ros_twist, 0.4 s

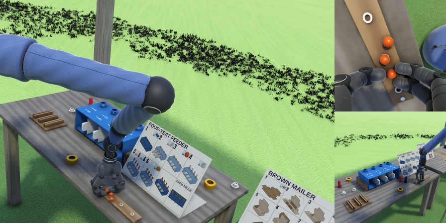R 429 -551 14, 1 1 -100, -62 78 0, 14, tips 0 -19 158, 15 18 160, -15 17 160. Base. Camera -798 -1081 1093, 88 22 -43, 30 -94 14

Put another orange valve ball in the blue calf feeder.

twist: {linear: {x: 0.000, y: 0.000, z: 0.000}, angular: {x: 0.00, y: 0.00, z: 0.00}}
gripper: {position: 0.006}
thumb: {thumb_x: 0.000, thumb_y: -0.002, thumb_z: 0.001}
index: {index_x: 0.000, index_y: -0.005, index_z: -0.001}
middle: {middle_x: 0.000, middle_y: -0.014, middle_z: -0.001}
cmd_vel: {linear: {x: 0.000, y: 0.000}, angular: {z: 0.000}}
